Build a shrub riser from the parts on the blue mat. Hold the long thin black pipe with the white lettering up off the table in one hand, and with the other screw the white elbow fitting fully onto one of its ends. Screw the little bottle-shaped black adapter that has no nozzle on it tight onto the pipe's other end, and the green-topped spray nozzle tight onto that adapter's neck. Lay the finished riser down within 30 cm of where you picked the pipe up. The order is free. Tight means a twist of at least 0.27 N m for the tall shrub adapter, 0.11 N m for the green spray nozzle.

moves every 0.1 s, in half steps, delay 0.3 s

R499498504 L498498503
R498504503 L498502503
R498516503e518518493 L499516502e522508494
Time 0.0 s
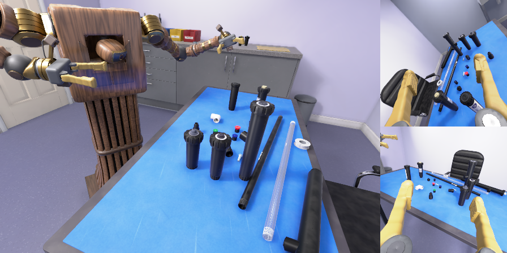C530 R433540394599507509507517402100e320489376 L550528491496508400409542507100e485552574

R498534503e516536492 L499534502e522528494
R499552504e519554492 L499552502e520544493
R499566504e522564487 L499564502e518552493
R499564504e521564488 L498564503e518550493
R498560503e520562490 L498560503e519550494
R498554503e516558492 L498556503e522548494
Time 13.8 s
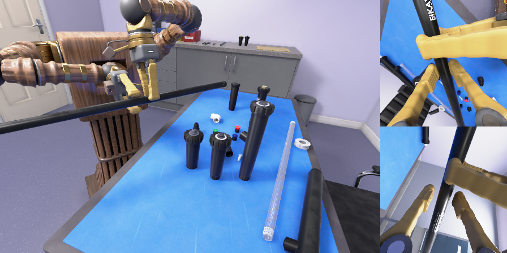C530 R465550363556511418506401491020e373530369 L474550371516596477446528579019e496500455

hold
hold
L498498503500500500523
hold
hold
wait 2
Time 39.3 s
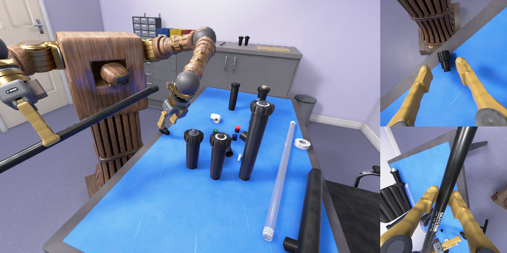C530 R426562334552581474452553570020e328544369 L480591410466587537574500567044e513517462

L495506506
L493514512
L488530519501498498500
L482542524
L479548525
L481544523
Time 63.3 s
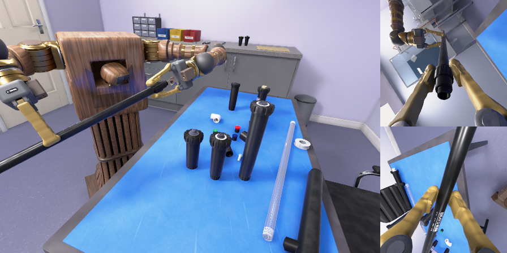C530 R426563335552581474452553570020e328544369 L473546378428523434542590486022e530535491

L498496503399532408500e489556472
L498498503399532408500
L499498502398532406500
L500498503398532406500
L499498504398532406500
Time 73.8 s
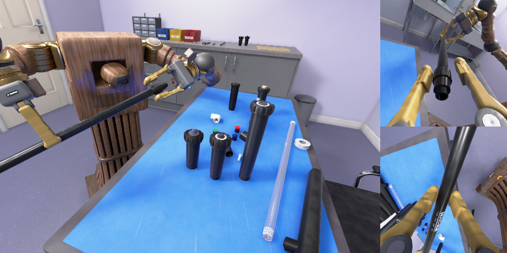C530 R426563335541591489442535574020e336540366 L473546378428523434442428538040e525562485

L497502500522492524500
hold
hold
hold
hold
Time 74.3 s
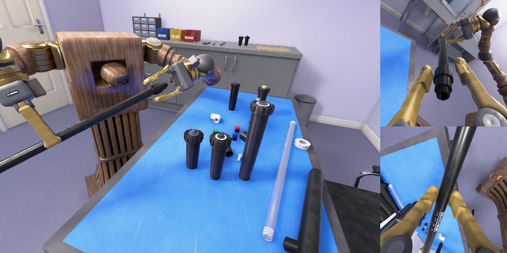C530 R426563335541591489442535574020e336540366 L473547378428522434454414521040e525561486

L498498503501500498460
L496498502
Le489508477
hold
hold
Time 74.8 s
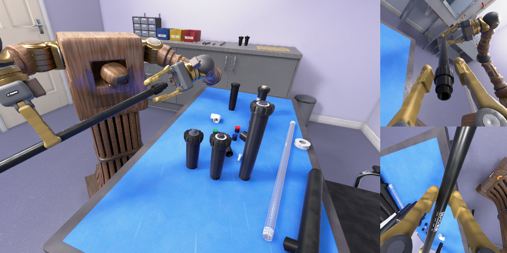C530 R426563335541591489442535574020e336540366 L473547378428522434456412519031e525561486

hold
L500498507
L501498508498500499500
L503498510490504490500
L502496507482506481500
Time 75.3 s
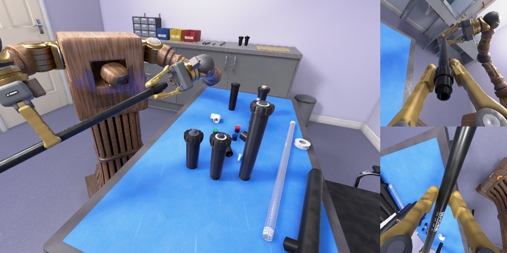C530 R426563335541591489442535574020e336540366 L473547378428522434455412519022e525561485

L502496504480506480500
hold
L500496503490502493500
hold
hold
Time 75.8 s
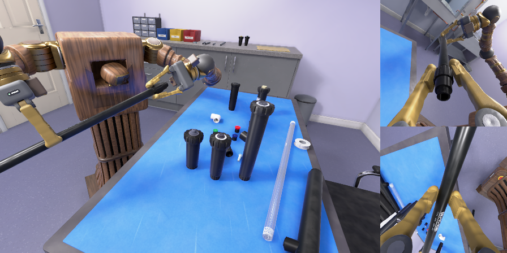C530 R427563335541590489442536573020e336540366 L473547378428523434449418527022e525562486

hold
L501496506498500499520
hold
hold
hold
hold
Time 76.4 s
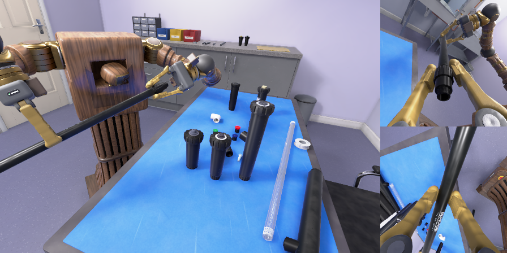C530 R427563335541590489442536573020e336540366 L473547378428522434449419529022e525562486

L499498504
L502496507
L512492517502500501500
L525488526505498504500
L543484539517494510500e507494518
L554478548531488518500e514476525
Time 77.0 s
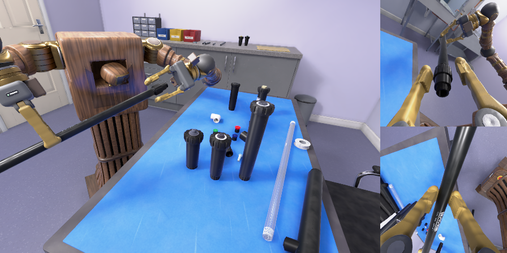C530 R426563335541591489442535574020e336540366 L474547379428522434449419529041e525562487

L558472546553478522500e521440528
L554466538571468525500e522408517
L543462527587456520500e515392494
L528460519595444513500
L512460514593430502500
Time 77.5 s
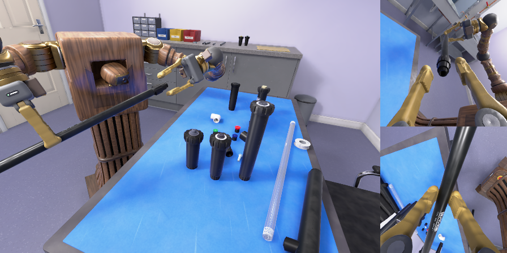C530 R426563335541591489442535574020e336540366 L484543387432531434457410502041e530553495

L496462512586416492500
L480464510573406482500e466368428
L467466508561398475500e448370412
L455472504549390471500e429374395
L448478499538386466500e405376382
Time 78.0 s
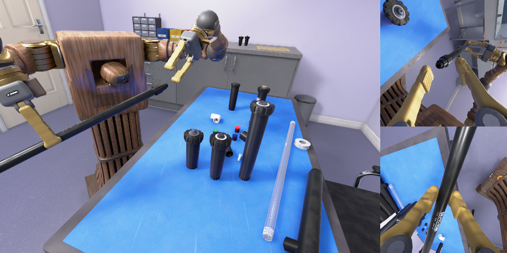C530 R426563335541591489442535574020e336540366 L486536389462570439476429434041e529527490

L444490491529384464500e384388371
L446502485520386463500e365406367
R498496503501500498500 L453516480514398468500e364426381
L464526478509416472500e372444405
L480528483504442481500e403468433
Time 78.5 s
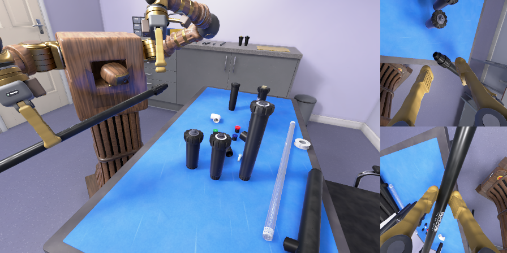C530 R426563335541591489442535574020e336540366 L477533388522587457524452416041e511501470

L492526487501466488500e438488456
L499518494501484496500e470502473
L501508498
L499502502500498500500
hold
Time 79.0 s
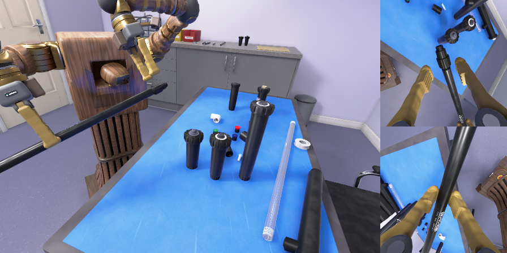C530 R426563335541591490442535574020e336540366 L473538384548584475549450429041e494492459

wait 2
L502506501
L504514498
L512528494502500501500
L517538490
L517536490502502501500
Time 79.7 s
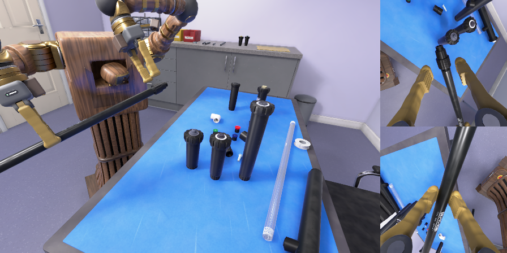C530 R426563335541591490442535574020e336540366 L474540383549584475550450429041e492492458

L513530492502502501500
hold
L503508500
hold
hold
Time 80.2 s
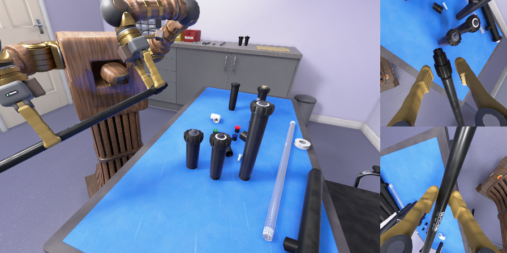C530 R426563335541591490442535574020e336540366 L477546381548584476550451428041e494494457

hold
hold
L498498503500500500460
L498498503500500500460
L498498503500500500463
hold
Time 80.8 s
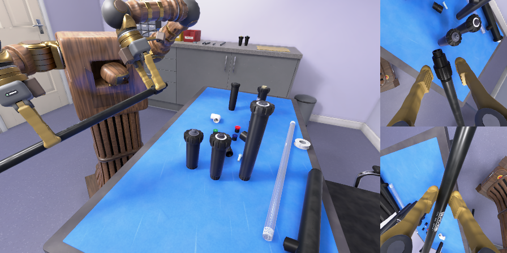C530 R426563335541591490442535574020e336540366 L477547381548585476550452428041e494495457

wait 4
L498498503498500499500
L498498503494502495500e502520487
L498498503490502493500
L498498503488504489500
L498498503488504489500
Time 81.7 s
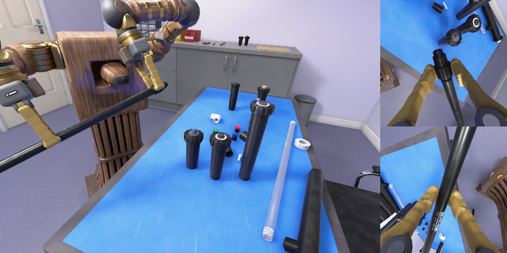C530 R426563335541591490442535574020e336540366 L477546381548584476550451428027e494495457

L498498503487504488500
L498498503490504490500
hold
R499498504502498504500
hold
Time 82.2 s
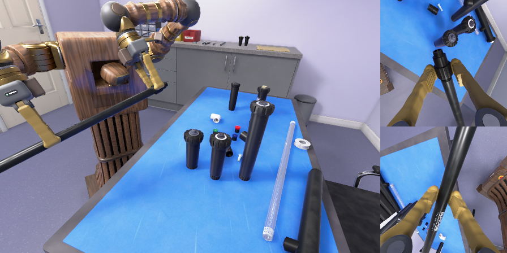C530 R426563335542590489443536574020e336541367 L477546381553579470545443431027e495494458

hold
hold
L498498503498500499511
hold
hold
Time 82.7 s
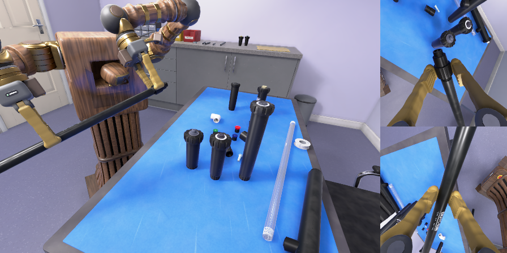C530 R426563335541591490442534574020e336540366 L477546381554578468544442432027e495494458

hold
R499496502500502497500
L499500502
L500502500
R498496503498500499500
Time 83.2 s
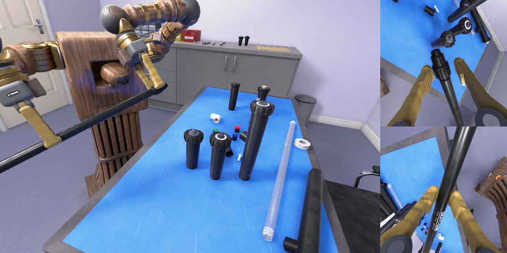C530 R426563335540591490441534574020e337540366 L477546381554577468544441432038e494494458

hold
hold
L499500504
hold
hold
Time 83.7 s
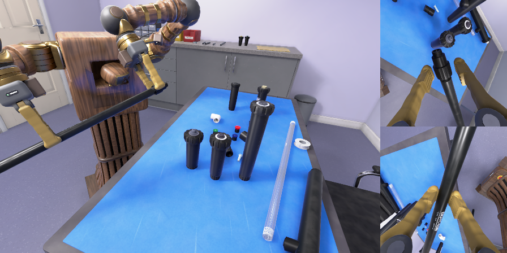C530 R426563335541591489442535574020e336540366 L477547381554577468544441432038e494494458

L498498503500500500462
hold
hold
hold
hold
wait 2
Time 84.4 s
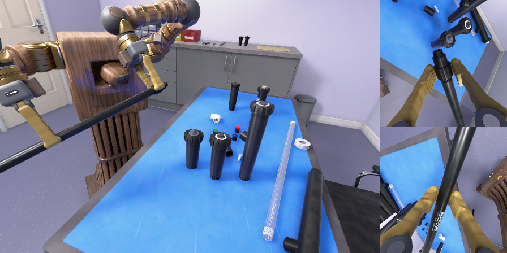C530 R426563335541591489442535574020e336540366 L477547381554577468543441432027e495494458

hold
L498498503497502498500
L498498503494502495500
L498498503490504493500
L498498503487504490500
L499498502489504492500
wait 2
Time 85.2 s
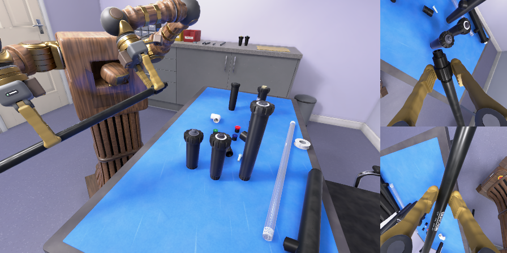C530 R426563335541590489442535574020e336540366 L477547381556576466542439433027e494494458

hold
hold
L498498503498500499514
hold
hold
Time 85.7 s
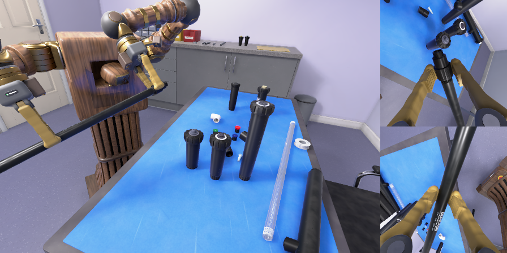C530 R426563335541590489442535574020e336540366 L477547381558572461539434435027e494493459

hold
L498498503
L496496505
L491490508
L483482512
L476470522497500500500e496502495
L472460531492496504500e500496503
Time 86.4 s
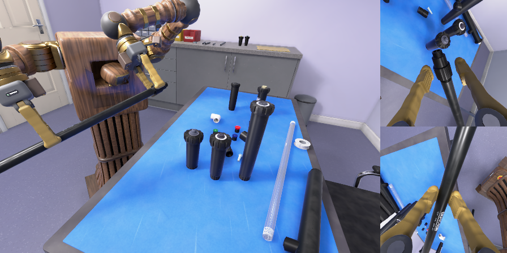C530 R426563335541591489442535574020e336540366 L477547381558571461538434436041e494493459

L481460543480488510500e515496516
L502470551464476518500e535502531
L531494558453460530500e559516544
L561522563445444541500e581536552
L582548564447430551500e591556552
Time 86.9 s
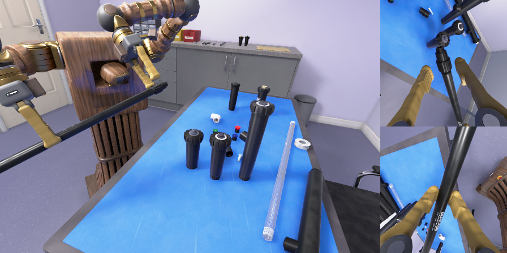C530 R426563335541591490442535574020e336540366 L474541385558571459541432439041e494490461

L594570562454422555500e592572551
L600582557466416559500e585580546
L602590554476412562500e577584544
L602594551485410564500e566582542
L601596548492410561500e557584537
